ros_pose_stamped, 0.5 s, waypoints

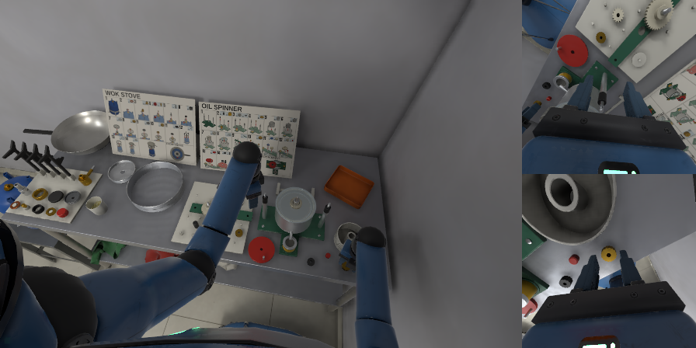R 421 -242 39, 0 0 -100, -38 -92 0, 39. L 537 128 194, 0 0 -100, 86 52 0, 56. Base. Camera 102 13 951, 58 10 -81, 17 -98 0
right_pose: {position: {x: 0.4208, y: -0.2422, z: 0.0390}, orientation: {x: 0.981, y: -0.194, z: 0.001, w: 0.002}}
right_gripper: {position: 0.0389}
left_pose: {position: {x: 0.5370, y: 0.1281, z: 0.1936}, orientation: {x: -0.492, y: -0.871, z: -0.002, w: 0.001}}
left_gripper: {position: 0.0557}
base: {forward: 0.0000, left: 0.0000, turn_left: 0.000}

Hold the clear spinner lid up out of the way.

left_pose: {position: {x: 0.5410, y: 0.0127, z: 0.2200}, orientation: {x: -0.327, y: -0.945, z: -0.001, w: 0.002}}
base: {forward: -0.0001, left: 0.0001, turn_left: 0.000}
